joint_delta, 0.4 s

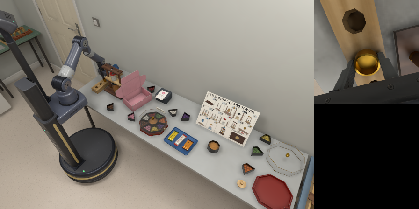R joints -13 67 78 -1 35 13, 541 111 62, 0 -1 -100, 1 -100 1, 47. Torso joints 573. Base. Camera -495 -1353 1476, 54 42 -73, 58 -81 -4

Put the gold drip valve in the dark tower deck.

R501436523502540497493
